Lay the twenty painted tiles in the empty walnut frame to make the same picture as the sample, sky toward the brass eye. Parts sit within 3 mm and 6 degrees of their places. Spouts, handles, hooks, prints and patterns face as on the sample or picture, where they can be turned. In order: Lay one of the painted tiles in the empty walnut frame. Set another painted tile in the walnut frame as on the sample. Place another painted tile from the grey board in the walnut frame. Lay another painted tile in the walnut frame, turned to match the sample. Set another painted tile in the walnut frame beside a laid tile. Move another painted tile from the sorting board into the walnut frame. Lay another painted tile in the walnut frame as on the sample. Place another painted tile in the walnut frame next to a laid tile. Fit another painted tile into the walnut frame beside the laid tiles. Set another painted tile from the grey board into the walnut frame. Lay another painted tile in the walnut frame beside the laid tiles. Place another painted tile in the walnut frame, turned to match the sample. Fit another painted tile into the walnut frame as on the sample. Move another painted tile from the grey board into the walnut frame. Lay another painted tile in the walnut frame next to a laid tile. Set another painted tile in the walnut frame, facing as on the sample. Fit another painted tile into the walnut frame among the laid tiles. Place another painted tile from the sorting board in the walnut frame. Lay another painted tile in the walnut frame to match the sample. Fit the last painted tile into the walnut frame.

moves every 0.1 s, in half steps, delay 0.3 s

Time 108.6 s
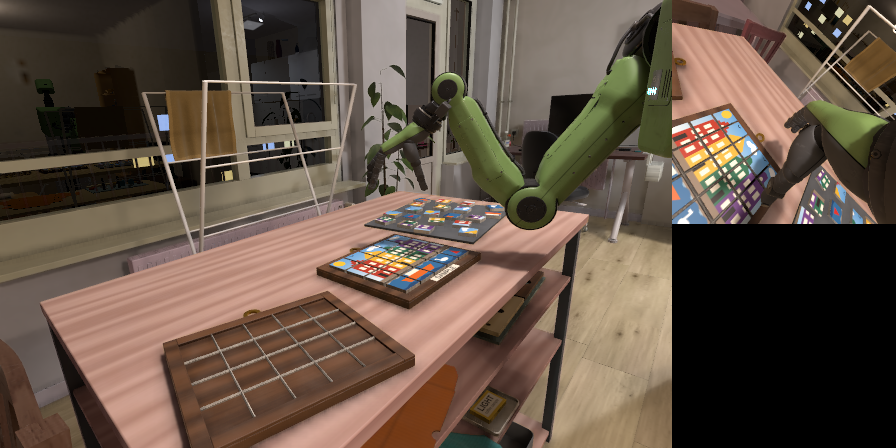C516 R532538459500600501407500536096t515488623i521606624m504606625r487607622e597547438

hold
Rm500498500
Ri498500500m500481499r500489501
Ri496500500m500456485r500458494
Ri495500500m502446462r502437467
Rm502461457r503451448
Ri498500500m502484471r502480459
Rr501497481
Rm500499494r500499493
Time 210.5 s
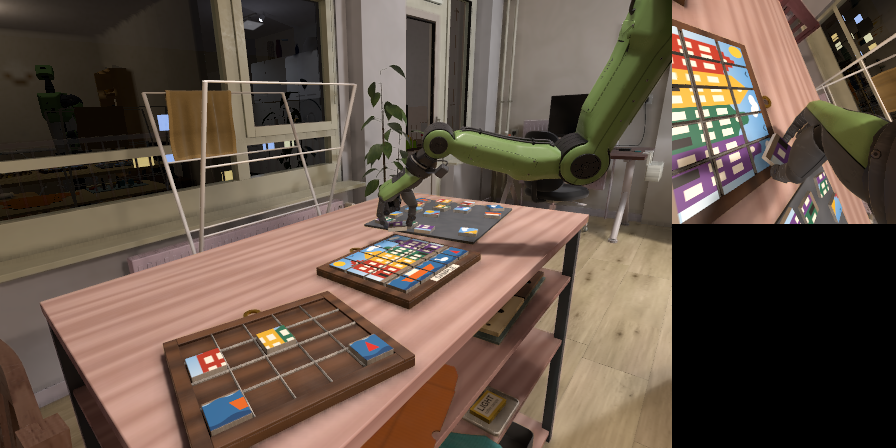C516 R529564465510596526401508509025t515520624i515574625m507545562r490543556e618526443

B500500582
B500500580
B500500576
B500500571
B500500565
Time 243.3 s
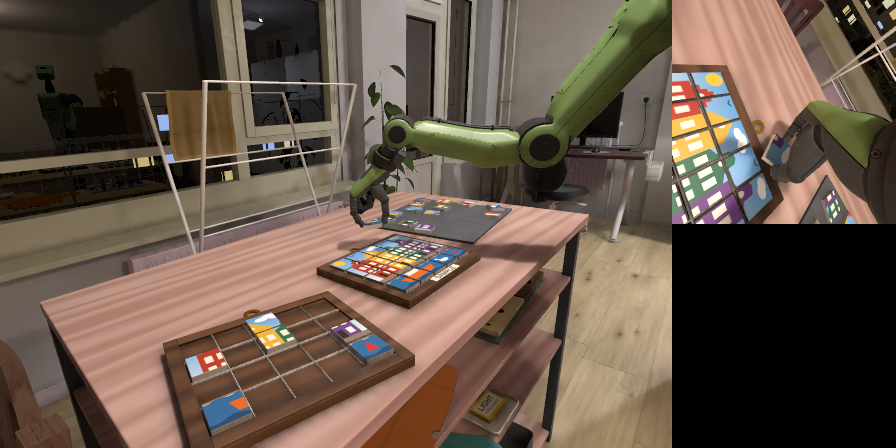C516 R516562468520597513403518515025t515519624i515574625m507545563r490542556e600516442

R461506435504466504500
R472504450504474502500
R484504467502484502500
R493500482
R500500494500498500500
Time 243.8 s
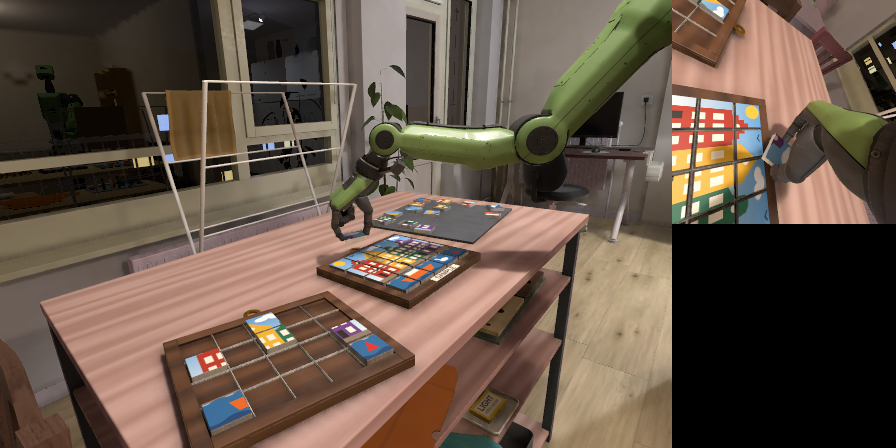C516 R505564451512597523403515484025t515519624i515574625m507545563r490542556e593513433

hold
R500500500500500500500t500511498r500501499
hold
B500500509
B500500525
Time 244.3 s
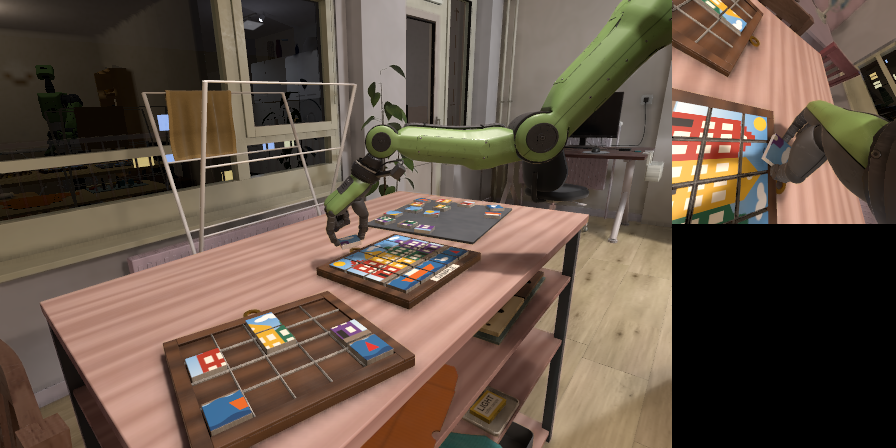C516 R504564448510597524403515479025t515519624i515574625m507545563r490543556e593513432

R500500498 B500500544
R498500496 B500500557
R498500496 B500500565
B500500567
B500500564
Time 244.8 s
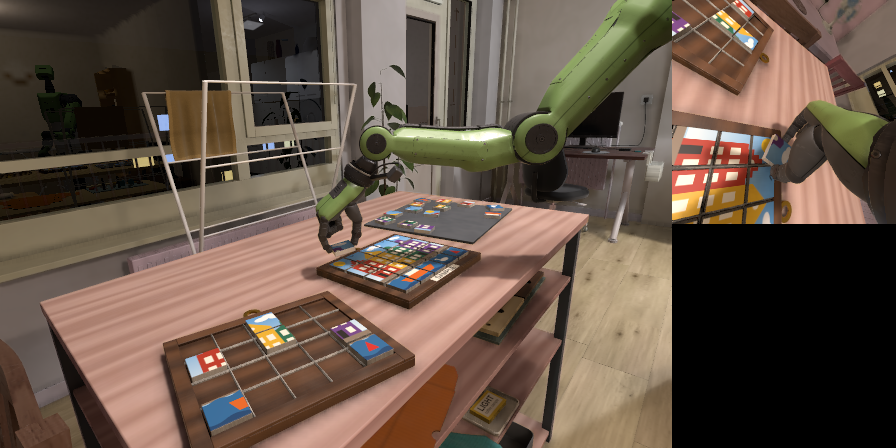C516 R497564431507597524406515469025t514519624i515574625m507545563r490543555e587513424

B500500556
B500500542
B500500525
hold
R502498504
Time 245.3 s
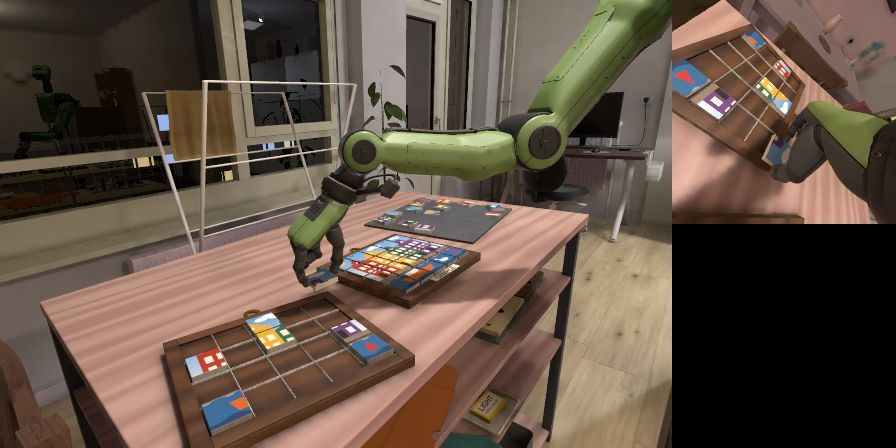C516 R489564396502597526415515449025t514519624i515574625m507545563r490543555e579513409

hold
hold
hold
R500502496498500504500
R500506496499500508500
